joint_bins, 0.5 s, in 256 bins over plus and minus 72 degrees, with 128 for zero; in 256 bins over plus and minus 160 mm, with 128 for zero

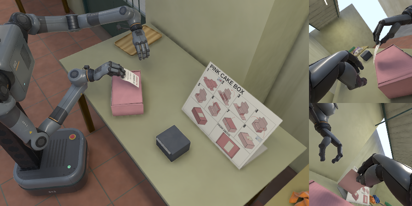R joints 13 14 -47 109 -68 -55 76, 571 1 187, 87 -1 -50, 50 -1 87, 0, tips 17 42 123, 24 55 124, 6 54 124, -13 51 120. L joints 50 43 -22 76 105 -72 -53, 672 133 176, 10 -41 -91, -21 88 -42, 26, tips 17 -26 124, 25 -68 124, 6 -68 124, -14 -68 121. Torso joints 579. Base. Camera 637 -958 1107, 6 63 -77, 99 -10 0

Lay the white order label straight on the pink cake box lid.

120 133 123 123 114 129 145 0 128 128 128 128 128 128 128 128 128 128 128 128 128 128 128 128 128 128 128 68 128 128 128 128 128 128 128 128 128 128 128 128 128 128 128 128
